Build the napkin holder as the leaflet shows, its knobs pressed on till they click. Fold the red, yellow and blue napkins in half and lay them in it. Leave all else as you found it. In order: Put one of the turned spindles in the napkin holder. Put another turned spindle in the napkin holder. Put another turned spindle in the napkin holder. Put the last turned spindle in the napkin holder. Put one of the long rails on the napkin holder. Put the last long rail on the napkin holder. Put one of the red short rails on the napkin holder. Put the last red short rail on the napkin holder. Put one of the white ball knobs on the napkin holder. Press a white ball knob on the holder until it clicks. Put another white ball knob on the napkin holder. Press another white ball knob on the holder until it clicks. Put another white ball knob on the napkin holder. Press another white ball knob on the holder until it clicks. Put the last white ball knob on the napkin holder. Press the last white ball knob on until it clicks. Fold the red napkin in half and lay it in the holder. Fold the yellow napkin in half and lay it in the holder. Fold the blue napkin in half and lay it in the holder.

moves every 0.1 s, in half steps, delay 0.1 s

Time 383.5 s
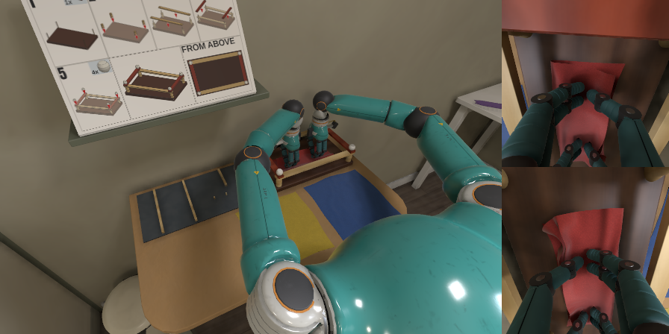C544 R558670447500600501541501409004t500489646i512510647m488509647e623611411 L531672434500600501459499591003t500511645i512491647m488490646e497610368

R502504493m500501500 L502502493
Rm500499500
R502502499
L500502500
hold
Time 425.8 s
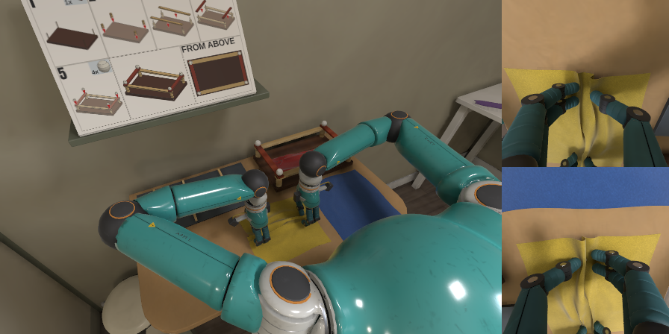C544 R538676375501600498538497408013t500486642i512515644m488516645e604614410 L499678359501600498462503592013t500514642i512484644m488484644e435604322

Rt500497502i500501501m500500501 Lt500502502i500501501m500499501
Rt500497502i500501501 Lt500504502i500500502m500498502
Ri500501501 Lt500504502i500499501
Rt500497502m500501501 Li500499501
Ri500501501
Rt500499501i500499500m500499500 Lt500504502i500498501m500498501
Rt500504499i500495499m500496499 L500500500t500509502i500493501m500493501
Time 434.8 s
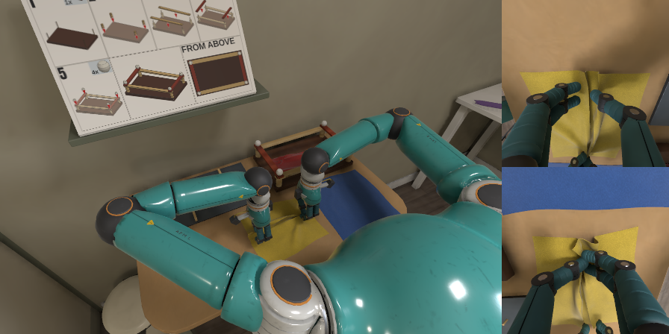C544 R538672375500600500538500408000t500496642i512502644m488504645e604611410 L500674357501600499462501592013t500516645i512486647m488485646e436602322

L498512501498500499500
L499508502
L499506504
L499506504
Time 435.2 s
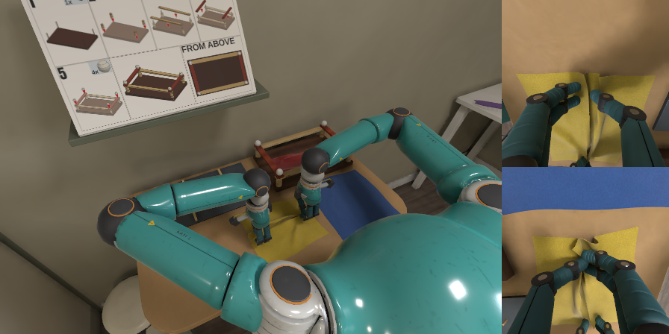C544 R538672375500600500538500408000t500496642i512502644m488504645e604611410 L500676358501600498462502592013t500516645i512486647m488485646e436603322

L497506505
hold
L499504502
hold
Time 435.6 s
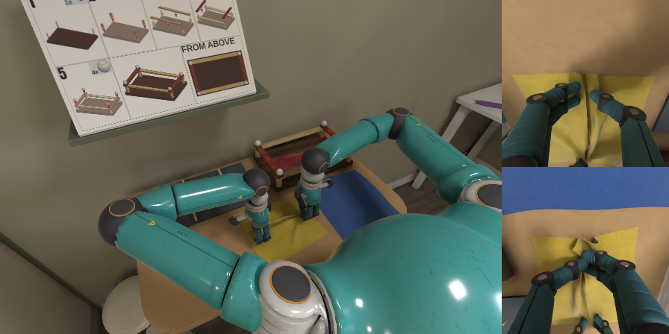C544 R538672375500600500538500408000t500496642i512502644m488504645e604611410 L500677358501600498462502592013t500516645i512486647m488485646e436603322

L500504500
L500504500
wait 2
Lt500496501i500505500m500504501
hold
Lt500495500i500506500m500505500
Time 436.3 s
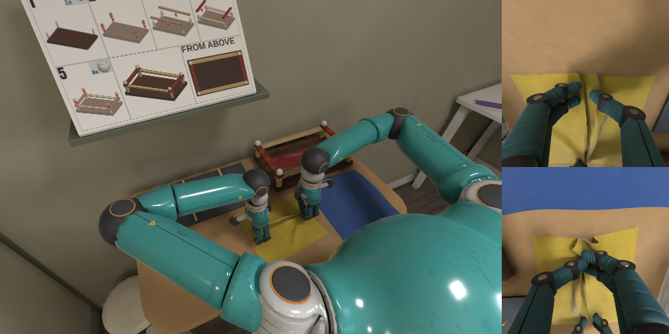C544 R538672375500600500538500408000t500496642i512502644m488504645e604611410 L500677359501600498462502592011t500514646i512486647m488487647e436603322

Lt500499499i500506499m500506499
Li500506499m500506499
Li500506500m500506500
Lm500505500
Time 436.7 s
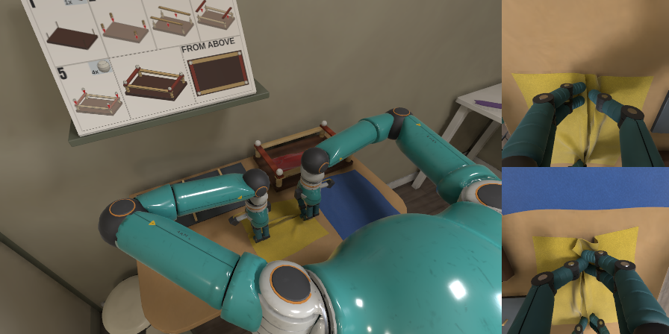C544 R538672375500600500538500408000t500496642i512502644m488504645e604611410 L499677359501600499462502592003t500513645i512493646m488493646e436603322

Lt500500501i500505500m500505500
Lt500499500i500501500m500501500
Lt500494498i500504498m500503498
Lt500489495i500508496m500507496
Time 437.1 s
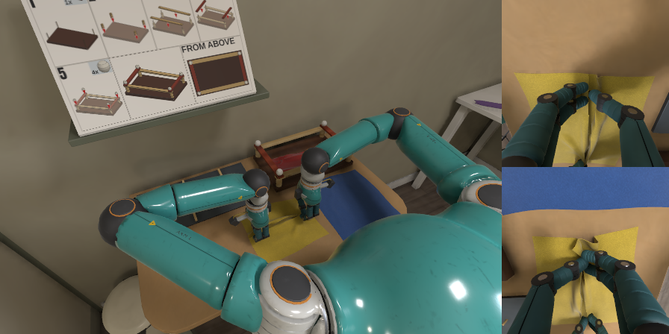C544 R538672375500600500538500408000t500496642i512502644m488504645e604611410 L500677359501600498462502592000t500513645i512496647m488497646e436603322

Lt500486494i500510495m500509495
hold
Lt500491496m500507497
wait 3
R500496500 L500494500
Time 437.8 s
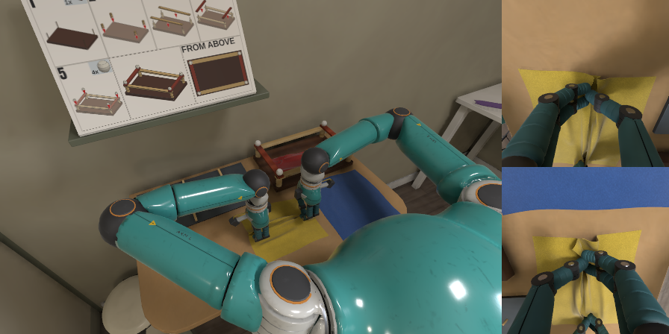C544 R538672375500600500538500408000t500496642i512502644m488504645e604611410 L500677359501600498462502592000t500509644i512499645m488499645e436604322

R500492500 L500486500
R500490500 L499480498
R500490500 L501480496502500501500
R500488500 L501480498
